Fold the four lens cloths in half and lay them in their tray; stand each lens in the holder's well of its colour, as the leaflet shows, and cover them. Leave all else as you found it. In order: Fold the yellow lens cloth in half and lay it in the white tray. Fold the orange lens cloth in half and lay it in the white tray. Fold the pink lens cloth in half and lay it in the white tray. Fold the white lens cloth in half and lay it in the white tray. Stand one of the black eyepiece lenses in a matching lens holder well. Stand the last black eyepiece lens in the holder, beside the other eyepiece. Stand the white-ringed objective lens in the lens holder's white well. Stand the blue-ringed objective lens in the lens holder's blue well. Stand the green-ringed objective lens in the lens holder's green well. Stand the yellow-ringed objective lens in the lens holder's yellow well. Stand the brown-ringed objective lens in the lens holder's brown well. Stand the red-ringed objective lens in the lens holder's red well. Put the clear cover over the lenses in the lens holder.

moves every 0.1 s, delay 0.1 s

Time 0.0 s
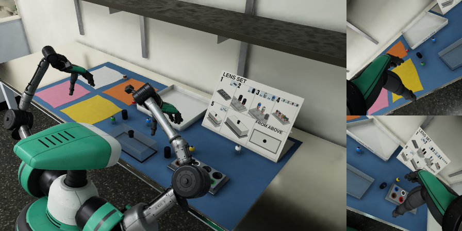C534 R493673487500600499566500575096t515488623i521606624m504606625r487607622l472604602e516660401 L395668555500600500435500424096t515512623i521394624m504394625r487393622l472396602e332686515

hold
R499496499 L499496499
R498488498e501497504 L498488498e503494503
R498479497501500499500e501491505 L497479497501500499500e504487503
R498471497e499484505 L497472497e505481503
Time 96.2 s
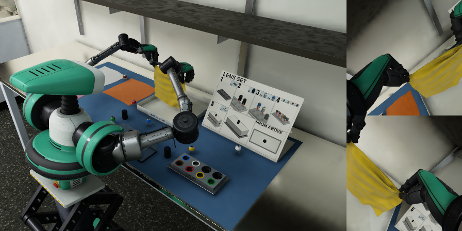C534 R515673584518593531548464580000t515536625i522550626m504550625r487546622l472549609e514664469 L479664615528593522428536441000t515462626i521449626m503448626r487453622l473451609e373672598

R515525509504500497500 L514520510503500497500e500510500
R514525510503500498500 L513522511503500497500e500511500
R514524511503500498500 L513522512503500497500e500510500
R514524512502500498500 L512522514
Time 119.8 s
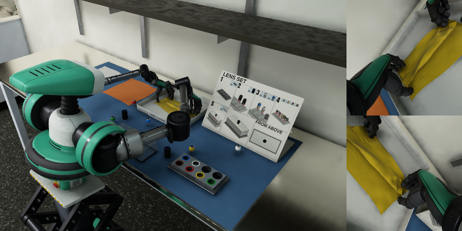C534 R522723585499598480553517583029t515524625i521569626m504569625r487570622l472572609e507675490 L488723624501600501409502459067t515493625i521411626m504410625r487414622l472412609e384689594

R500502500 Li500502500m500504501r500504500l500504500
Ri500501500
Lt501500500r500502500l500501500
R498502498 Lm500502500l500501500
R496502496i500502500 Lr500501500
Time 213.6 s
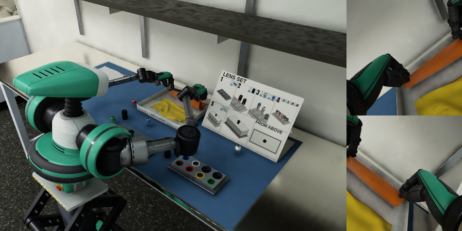C534 R533711600522588542545453576000t515537626i521552626m504551626r487547622l472549609e516684476 L497710631538588527431547444000t515462626i522450626m504451626r487453622l472451610e378693592

R492515491498500501500 L491514490499500502500
R493513492497500501500 L492514491499500502500e492502501
R493513492497500501500 L493514493498500502500
R494511493498500502500 L494511494498500502500
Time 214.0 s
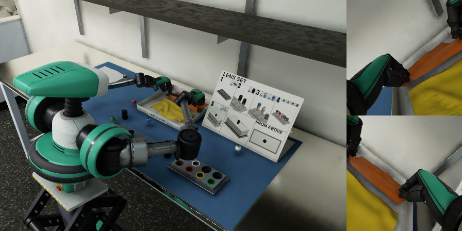C534 R530717596520590539546456577000t515537626i521552626m504551626r487547622l472549609e516686474 L494716627536590526430544443000t515462626i522450626m504451626r487453622l472451610e375695592

R495510494498500502500 L495509494498500502500
R497507495498500501500 L496506495499500502500
R497505497498500501500 L497505497499500502500
hold
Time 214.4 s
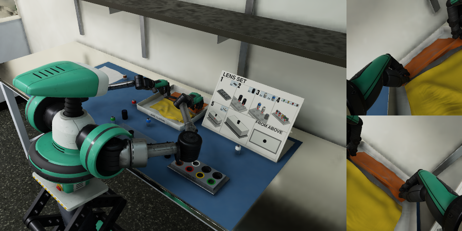C534 R528719595519591537547459578000t515537626i521552626m504551626r487547622l472549609e517687472 L493718626534591524429541443000t515462626i522450626m504451626r487453622l472451610e374696592

R499500499499500500500 L499501499499500501500
hold
hold
R500500500 L500499500
R500500500499500501500t501514496i500494498m500496499r500501500l500501500 Lt501487496i498506498m500503498r500499500l500499500
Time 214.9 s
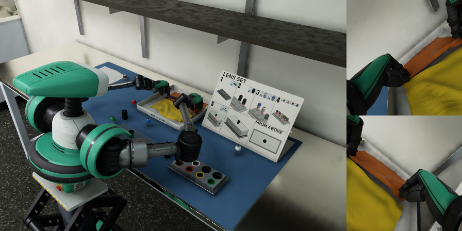C534 R528720594519591536547459578000t515537626i521552626m504551626r487547622l472549609e516686473 L493719625533592524429540442000t515462626i522450626m504451626r487453622l472451610e374696592

R500500500498500502500t500508497i500499499m500501499r500505500l500505500 L500499500498500502500t500494497i499500499m500498499r500494500l498493501
R499499499496500503500t500504498i500502499m500503499r500507500l499508501 L500499499496500504500t500497498i499497500m500496499r500493500l500493500
R499499499493500504500t500496498i500507500m500510500r500512501l499514501 L499499498495500506500t500505499i499496499m500489500r500491500l500486501
R498499498492500504500t500503498i500506500m500503499r500504500l500505500 L498500497494500507500t501499499i500492500m500495500r500495500l501495499
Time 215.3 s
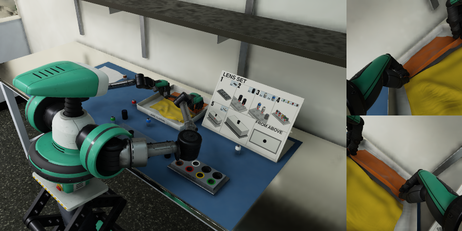C534 R528720594515594531548466580002t515537625i521553626m504555626r487555622l471557610e516685474 L492718625528594520427534441001t514463625i521448626m504446625r487446622l472443610e376694592

R497499498491500505500t500496499i500511500m500506500r500507500l501506499 L498499496494500508500t501505499i500488498m500493500r500492500l501493499
R496498497491500505500t500499500i500504500m500501500r500502499l501501499 L497498496493500508500t500502500i500494500m500498500r500496500l501499499
R496497496490500506500t500493500i500507499m500507500r500507500l501507499 L497498495493501509500t500508500i500493500m500493500r500492500l500493500
R496497495490500506500t500496500i500502499m500504500r500504500l500504500 L496497494492501509500t500505500i500497500m500496500r500496500l500496500
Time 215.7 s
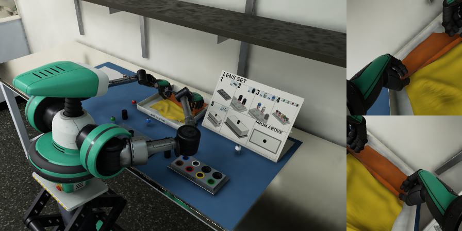C534 R526719592507598517551482584014t515533624i521562625m504562625r487562622l473564609e515682477 L491718623516598510423518438016t515469624i521437625m504438625r487437622l472435609e379691592

R495496495491500506500t500491500i500508500m500508500r500508500l500508500 L496496494493500509500t500509500i500492500m500491500r500491500l500491500
R494495494492500505500t500496500i500503500m500503500r500503500l500503500 L495494493494500508500t500504500i500497500m500496500r500496500l500496500
R493492493492500504500t500493500i500507500m500507500r500507500l500507500 L494492492495500507500t500507500i500493500m500493500r500493500l500493500
R492489492493499504500t500497500i500503500m500503500r500503500l500503500 L493489492495500505500t500504500i500496500m500496500r500497500l500496500
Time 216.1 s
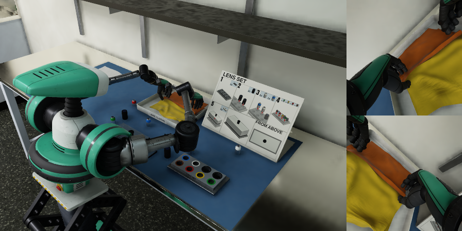C534 R524718590501600507551494586025t515527624i521567625m504567625r487568622l472570609e514679480 L488717620506600502422506437028t515475624i521432625m504431625r487431622l472429609e383688592

R492485491495500503500t500494500i500506500m500506500r500506500l500506500 L493485492496500504500t500505500i500495500m500495500r500495500l500495500
R493482491497500502500 L493483491497500503500e500488502
R493481491498500501500 L493481490499500502500
R493481492 L493481492
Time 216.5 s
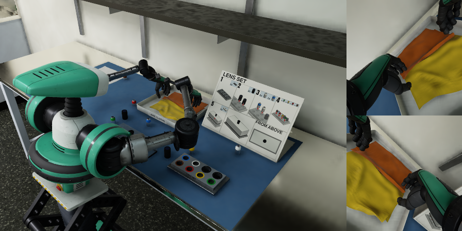C534 R521710586498600502551500586037t515521624i521573625m504573625r487573622l472575609e514676480 L485709616502600498422500437037t515479624i521427625m504427625r487426622l472424609e383684592

R494483493 L494482494
R496488496 L496487496
R498493498 L498493498
hold
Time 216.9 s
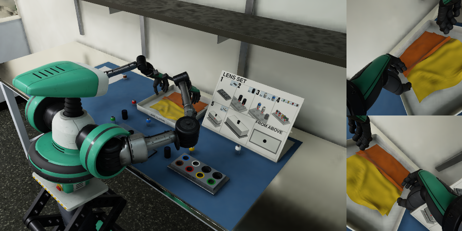C534 R519706584498600502551500586037t515521624i521573625m504573625r487574622l472576609e515673479 L484705615502600498422500437037t515479624i521427625m504427625r487426622l472424609e382682593

hold
L500500500
R500500501 L500500500
R502501504498498501500 L503501504498502502500
R503503508496497502500 L507503509497503504500
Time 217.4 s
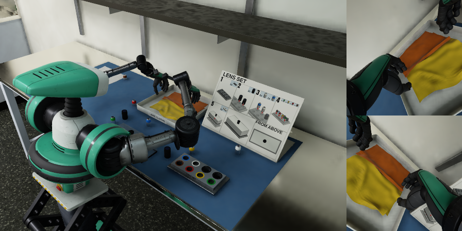C534 R520707585497600500550502587037t515521624i521573625m504573625r487574622l472576609e515673479 L484705616500600497421498438037t515479624i521427625m504427625r487426622l472424609e383682592

R504505513495496503500 L510505514496505505500
R505507515494495504500 L512508516496505505500
R506509515494495504500 L512510516495505505500
R506511515495495503500 L512511515496505504500
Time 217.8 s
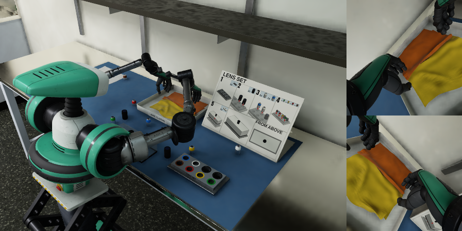C534 R521710591492599491544512589037t515521624i521573625m504573625r487574622l472576609e510673488 L489709622492599491418488444038t515479624i521427625m504426625r487426622l472424609e392680589

R507514512 L510513513498503503500
R507516510499498501500 L509516511499502501500
R506517507 L507517509
R504517506 L506518507
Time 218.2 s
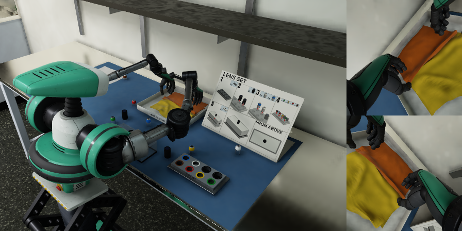C534 R524715594490599488541515590037t515521624i521573625m504573625r487574622l472576609e505675495 L492714626490599489417486446038t515479624i521427625m504426625r487426622l472424609e400680586

R503516503 L503516504
R502514502 L502514501
R501510500 L501509500
R500507500 L500507500
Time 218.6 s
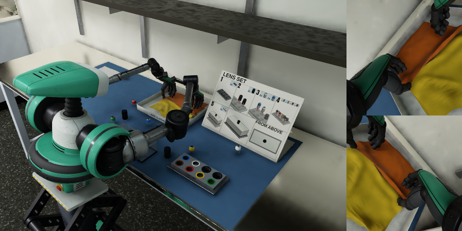C534 R525721595491599489541514590037t515521624i521573625m504573625r487574622l472576609e505677495 L493720627490599489417486446038t515479624i521427625m504426625r487426622l472424609e401682585

R498505497 L498504499
R496503495 L497502497
R494501493 L495500495
R493499492 L494499493
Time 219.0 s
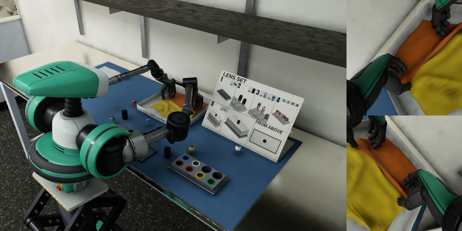C534 R523723593491599489541514590037t515521624i521573625m504573625r487574622l472576609e506678493 L492721626490599490417486446038t515479624i521427625m504426625r487426622l472424609e399684586

R492499491 L494499494
R492499491 L494499493
R492499491 L494499494
R493498491 L494498493
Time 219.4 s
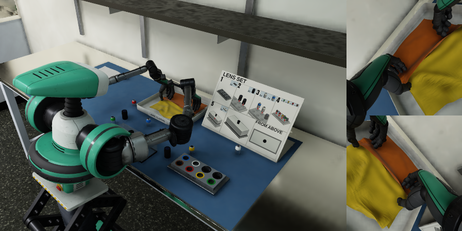C534 R520723590491599489541514590037t515521624i521573625m504573625r487574622l472576609e509679489 L490721624490599490417486446038t515479624i521427625m504426625r487426622l472424609e395685588

R493498492 L494497493e491498504
R493498491 L494498493
R492499491 L495498494
R492500491 L495499494
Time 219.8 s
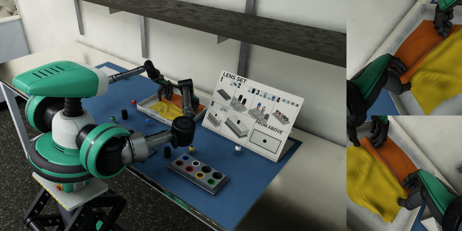C534 R517722586491599489541514590037t515521624i521573625m504573625r487574622l472576609e512679485 L487720621490599489417486446038t515479624i521427625m504426625r487426622l472424609e391685589

R493499493 L496499495
R495499493 L496499496
L497499497
R498500498
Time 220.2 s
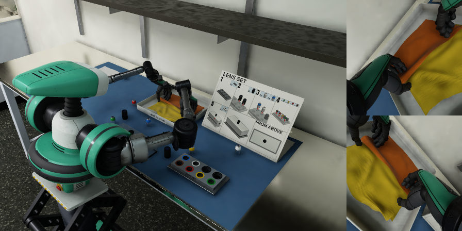C534 R515722584491599489541514590037t515521624i521573625m504573625r487574622l472576609e513679483 L486720619490599489417486446038t515479624i521427625m504426625r487426622l472424609e389686590

hold
hold
hold
R500496500500501499500t500499500i500501500m500501500r500501500l500501500 L500497500501499500500t500501500i500499500
R500492500501501499500t500497500i500502500m500502500r500502500l500502500 L500493500t500502500i500498500m500498500r500498500l500498500
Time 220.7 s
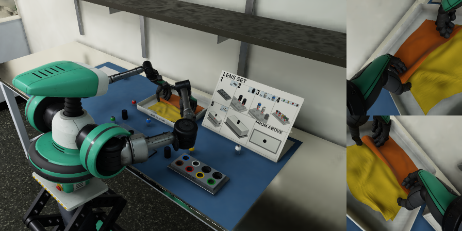C534 R515722584491599489542514590038t515521624i521573625m504573625r487574622l472576609e513679483 L486720619490599489417486446038t515480624i521427625m504426625r487426622l472424609e389686590

R501488501502501499500 L500490500501498499500
R502488501502502499500t500497500i500502500m500502500r500502500l500502500 L501489501501498498500t500503500i500497500m500497500r500497500l500497500
R503489503502503499500i500502500m500502500r500502500l500502500 L501490502502498498500
R504491504502503499500t501498500i500502500m500502500r500503500l500503500 L502491503502497497500t500503500i500497500m500498500r500498500l500497500
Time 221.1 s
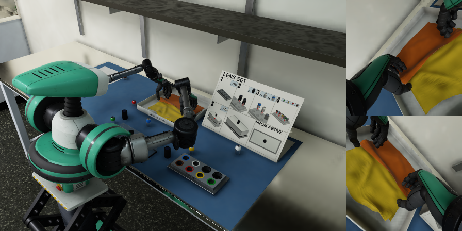C534 R516717585492599492544511589043t514518624i521576625m503576625r487576622l472578609e513677483 L486716620493599491418489444044t515482624i521424625m504423625r487423622l472421609e389684590

R508494509503504499500t501497500i500503500m501503500r500503500l500503500 L504494506502495496500t500503500m500498500r500498500
R514496513504506498500 L506496509503494495500t500503500i500498500m500497500r500497500l500498500
R519497518504507498500t500496500i500504500m500503500r500503500l500503500 L508497513504494495500t500503500i500497500m500497500r500497500l500497500
R522497521504507498500t500498500i500502500 L510498515504493495500
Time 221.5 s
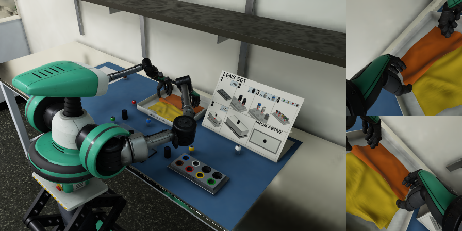C534 R522716591494600497552506585051t515514624i521580625m504580626r487580622l472582609e511676486 L489714624500600495423497437051t514486624i521420625m504420625r487420622l472417609e389684590

R520498521504505499500t500497500i500503500m500503500r500504500l500503500 L511499515503494496500t500503500i500497500m500497500r500497500l501497500
R517499518503503499500r500502500 L510500513502496497500
R513503514502502499500t500497500i500503500m500503500r500503500l500503500 L509503511t501503500i500497500m500497500r500497500l500498500
R510506511 L507507509
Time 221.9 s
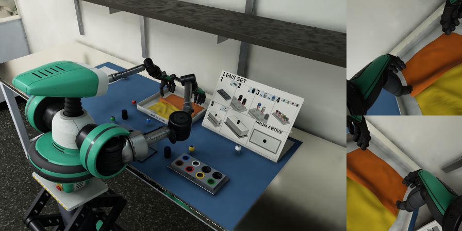C534 R528716598494600501555503583056t515512624i521582625m504582626r487583622l472585609e507676493 L493714629504600497426501433056t515489624i521418625m504417625r487417622l473415609e393684589

R507511508t500498500 L506511507l500499500
R505512506i500501500m500501500 L505513506t500501500m500499500l500499500
R504512504 L504513504
R503510502 L503510503
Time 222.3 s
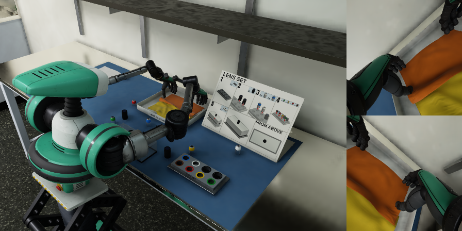C534 R531721600495600501556502583059t515510624i521584625m504584625r487584622l472586609e504677496 L496720632504600498426501433059t515490624i521416625m504416625r487416622l472413609e396685587

R501506501 L502505501
hold
L499500500
hold
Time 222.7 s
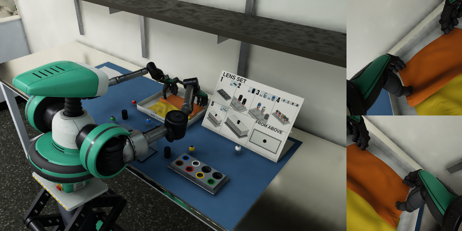C534 R531722601495600501556502583059t515510624i521584625m504584625r487584622l472586609e504678496 L496721632504600498426501433059t515490624i521416625m504416625r487416622l472413609e397686587

hold
R501500500 L501500500
R503501502 L503502502
R504503503 L504503504
R503504503 L503504504
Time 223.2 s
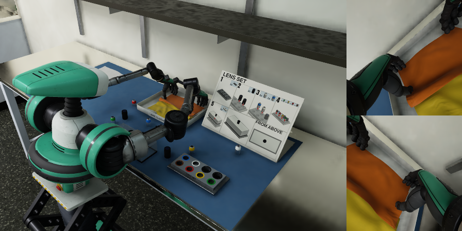C534 R532722601495600501556502583059t515510624i521584625m504584625r487584622l472586609e503678498 L497722633504600498426501433059t515490624i521416625m504416625r487416622l472413609e398685586

R502504501 L502504502
R500503500 L500503500
R499502500 L499502500
R499501500 L499502500
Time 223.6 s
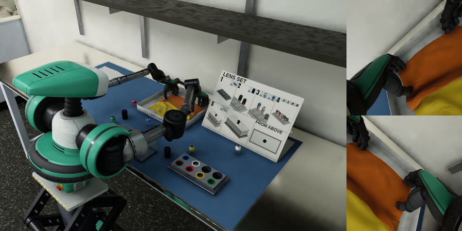C534 R532724602495600501556502583059t515510624i521584625m504584625r487584622l472586609e502679498 L497723634504600498426502433059t515490624i521416625m504416625r487416622l472413609e399686585

Lt500501500
hold
hold
R501501500501500499500t500501500i500499500m500499500r500499500l500499500 L500501500t500499500i500501500m500502500r500501500l500501500
R501501501502500498500t500503500i500497500m500497500r500497500l500497500 L501501501t500497500i500503500m500503500r500503500l500502500
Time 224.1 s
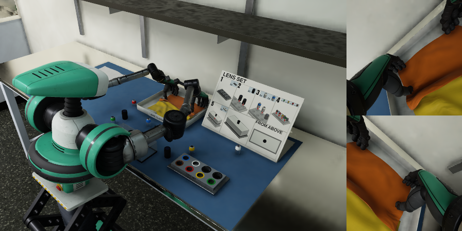C534 R533724602496600502556501583058t515510624i521583625m504583625r487584622l472586609e502679498 L497723634504600498426502433058t515490624i521417625m504416625r487416622l472414609e399686585

R501501501t500505500m500499500r500494500l500494500 Lt500495500m500501500r500506500l500506500
R501500502t500502500m500498500r500498500l500498500 L502501501t500487500i500506500m500502500l500506500
R501500502t500504500i500498500r500495500l500495500 L502501502t501481498i500509499m500504499r500504500
R501500502t500510499i500495500m500496499 Lt501482497i500509499m500506499r500503500l500503500
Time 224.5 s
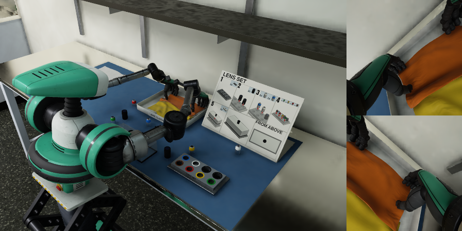C534 R533724602497600503556500583051t515514624i521580625m504581625r487578622l472580609e502679498 L498723635504600498426501433038t516476623i521425625m504420625r487422622l472420609e400685585

R501500502t501517498i500491499m500495499r500496500 L502502501t501487498i500508500m500507500r500505500l500505500
R501500502t501517497i500490499m500494499r500496500l500497500 L502501501t500495499m500505500r500506500l500506500
R501500502t501513498i500491499m500493500r500495500l500495500 Lt499502501i500501500r500503500l500503500
R501500502t500505500m500494500r500494500l500494500 L501501501t499510502i500496500m500499501r500498500l500498500
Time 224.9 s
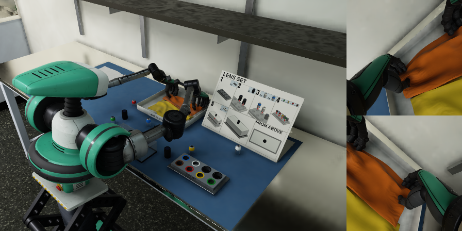C534 R533725603497600503556500583025t516532622i521570624m504575624r487574622l472576609e501679499 L499723635504600498426502433026t516469622i521430625m504426624r487428622l472426610e401685584

R501499501t499486503i500506501m500501501r500502500l500502500 Lt499513502i500494501m500498501r500496500l500496500
Lt499513502i500495501l500496500
Ri500506501 Lt500511501
Rr500502500 Lt500508501m500498501
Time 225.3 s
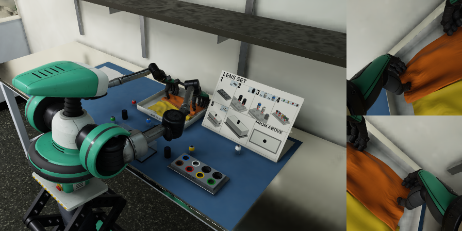C534 R534724603497600503556499583041t515519625i521575625m504575625r487575622l472577609e501679499 L499723635504600498426502433043t515482624i521424626m504424625r487424622l472421610e402685584

Lt500506501
L500500500
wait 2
Lt501500500m500499500
Rt500499499
Lt501499500
R500501500501500499500 L499500500501500499500t501499499m499500499
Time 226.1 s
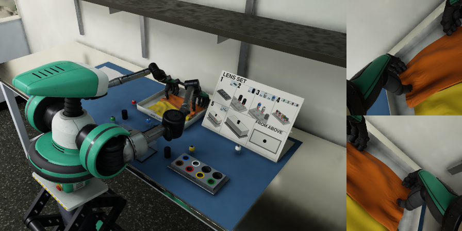C534 R534724603497600503556500583042t515518624i521575625m504575625r487576622l472577609e501679499 L499722635504600498426501433047t515486625i521424626m504423626r487424622l472421610e402685584

R500502500503500499500t500501500i500498500m500498500r500498500l501499500 L498500499502500498500t500498499i500501500m500502499r500501500
Rt500504500i500497500r500494500l501495500 L497500498502500497500t500496500i500502500r500504500l500505500
R500502501501500499500t500511499i500494499m500497499l500494500 L498500498t500489499i500505499m500503500r500506500l500506500
R501502502t501518497i500492498m500496498r500495500l500495500 L498500499501500499500t501484498i500508499m500504500
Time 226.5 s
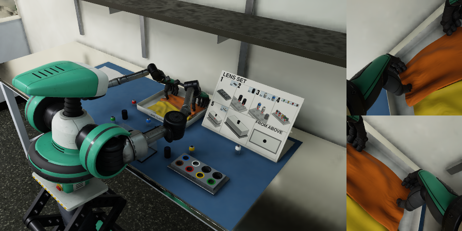C534 R534724603498600505556497583036t515521624i521572625m504573625r487571622l473573609e502680498 L498722634507600500426505433040t515481624i521427625m504425625r487427622l472425610e398686586

R501502503t500499501i500499500m500499500r500499500l500499500 L499501499501500499500t501483496i500509498m500505499r500504500l501504500
R502501502501500500500t500495502m500501501r500499500 L499500499t501487497i500508499m500506499r500504500l501505500
R501500502t500500501i500499501m500499501r500497500l500497500 L498500499i500506499m500505499r500505500l500505500
R501502501t501510498i500493499m500496499l500496500 L498499499t500498500m500504500l500504500
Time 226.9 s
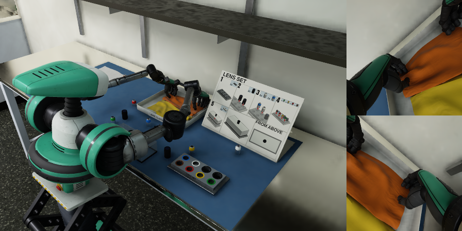C534 R534724604498600506556496583030t516526624i521570625m504572625r487569622l473571609e502679498 L497723634508600501426506433014t516464621i521437624m504431624r487433622l473431610e396687587

R501502502t500514497i500492499m500495499r500496500l500496500 Lt499503502i500501501r500504500l500504500
R501502502501500499500t501513496i500492498m500495499r500496500l500496500 L500499499t499505502i500499501m500501501r500503500
Rt500508498m500496500 L500500499t499505502m500501501r500503500l500503500
R501500500t500502500i500498500m500497500r500497500l500497500 Lr500503500l500503500
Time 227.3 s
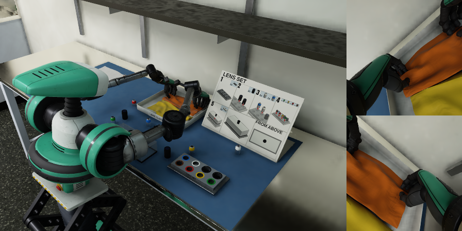C534 R535725605499600507556495583006t516541620i521560623m504565624r487563622l472566609e502680499 L497723634508600501426506433017t515468623i521437625m504434625r487438622l472436610e396687587

Rt499496502i500501501r500497500l500497500 Lt500503501m500501500
Rt499494502r500497500l500497500 Lr500502500l500502500
Rt499494502m500500501l500497500 Lt500502501
Ri500501501r500498500 Lt500502501i500500501
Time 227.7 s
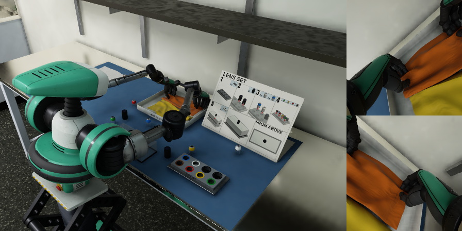C534 R535725605499600507556495583010t516537622i521561624m504564624r487560622l472562609e501680499 L497723634508600501426506433019t515469624i521437625m504434625r487440622l472438610e396687587

Rt500495502
Lm500501500r500501500l500501500
Rr500499500l500499500 L500501500i500501500r500502500
Rm500499500r500499500 Lm500502500l500502500
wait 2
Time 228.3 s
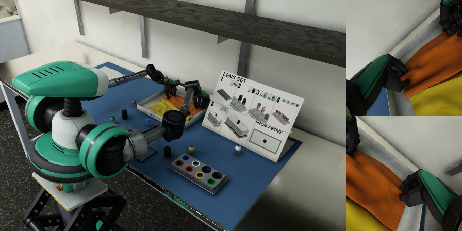C534 R535725605499600507556495583013t516535623i521562625m504563625r487558622l472560609e501680499 L497722634508600501426506433018t515470624i521437625m504436625r487442622l472440610e396687587

Rr500499500l500499500
Rt499497501r500500499l501500500 Lt500501500l500499500
Rt499496501i500501500r500503500l500503500 L501502500499500501500i500499500m500499500r500497500l500496500
R500501500499500500500t499493501i500504500m500503500r500508500l500508500 L501502500498500502500t500504500i500496500m500496500r500491500l501493500
R500501500499500501500r500508500 L501502500498500502500i500495500l501493500
Rt500491500i500505500m500504500r500507500l500507500 Lt500507501i500494500m500495501r500491500l500492500
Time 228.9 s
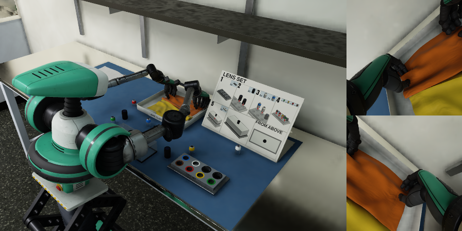C534 R535724605499600506556495583019t515531624i521565625m504566625r487565621l472567609e501679500 L497723633506600499426503433022t515471624i521434625m504434625r487435622l473434610e398687586

Rt500491500r500504500 Lt500507501i500495500m500494501l500493500
Rt500492501 Lt500507501i500496500
Rt500494501 Lt500506500i500498500m500496500
Rt500493501i500502500m500503500r500503500l500503500 Lt500508500i500497500m500495500r500497500l500497500
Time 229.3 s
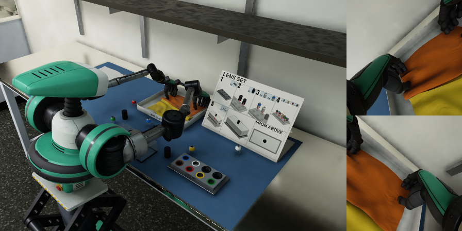C534 R535724605499600506556496583028t515525624i521568625m504568625r487568622l472570609e501679500 L497723633505600499426503433033t515477624i521429625m504429625r487430622l473427610e398686586

R499502500 Li500498500m500495500
Rt500494501r500502500 Lt500506501
Ri500501500
Rt500494500i500502500m500502500r500502500l500502500 Lt501507501i500497500m500496501r500497500l500497500
Rt500494500i500502500
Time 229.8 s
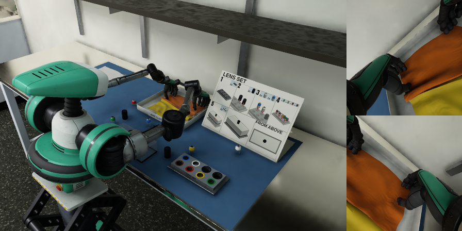C534 R535724605498600506556496583035t515521624i521571625m504571625r487572622l472573609e501679500 L497722633505600499426503433041t515482625i521427625m504424625r487426622l473424610e398686586

Rt500493500i500504500m500503500r500503500l500504500 Lt501509500i500496500m500495501r500495500l500496500
R499502499 Li500497500m500495500
Rl500502500 Lm500496500
hold
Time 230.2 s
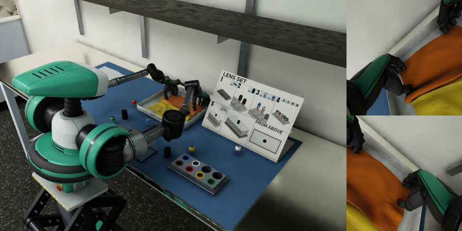C534 R534724605498600506556496583042t515517624i521574625m504574625r487574622l472577609e501679499 L497722633505600499426503433051t515487625i521422625m504419625r487422622l473420610e398686586

Rt499495500i500502500m500502500r500503500l500502500 Lt500506499i500497500m500497500r500498500l500497499
hold
Rt499494500i500503500m500504500r500504500l500503500 Lt500507499i500496500m500497500r500496500l500495500
R500502499 Lt500505500i500497500m500497500l500497500
